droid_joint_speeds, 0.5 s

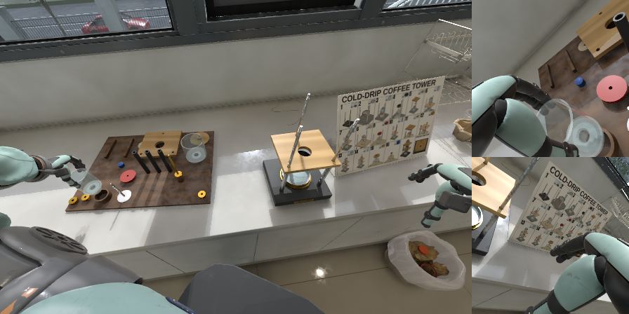R joints 64 84 -45 143 95 -99 107, 398 -225 1054, 0 0 -100, 100 0 0, 81, tips 13 -10 103, 18 89 104, 3 90 105. L joints 11 133 -77 119 138 18 -8, 222 621 928, 0 0 -100, -77 -64 0, 51, tips 13 -7 105, 17 -71 105, 3 -71 105. Torso joints 262. Base. Head 22 45. Camera 121 32 1384, 58 27 -77, 37 -93 -4

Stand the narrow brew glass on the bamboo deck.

[0.01, 0.00, 0.00, 0.00, 0.01, -0.01, 0.00, 0.00, 0.000, 0.000, 0.000, 0.000, 0.000, 0.000, 0.000, 0.000, 0.000, 0.71, 0.36, -0.05, 0.13, -0.19, -0.76, 0.18, 0.56, 0.000, 0.000, 0.000, 0.000, 0.000, 0.000, 0.000, 0.000, 0.000, -0.001, 0.000, 0.000, 0.000, 0.00, 0.00]
